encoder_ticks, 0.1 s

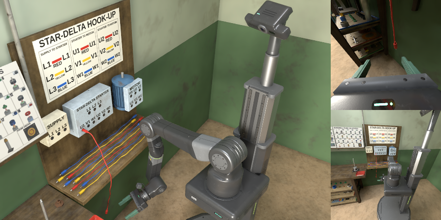R joints 90 107 64 107 62 10, 268 -449 474, 85 -32 -42, -36 -93 0, 90. Torso joints 437. Base. Camera 939 465 1903, -60 -56 -57, -68 73 0
3071,3261,2773,3260,2753,2160,90,437,0,0,2048

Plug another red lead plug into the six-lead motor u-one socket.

3068,3263,2766,3260,2751,2165,90,437,0,0,2048
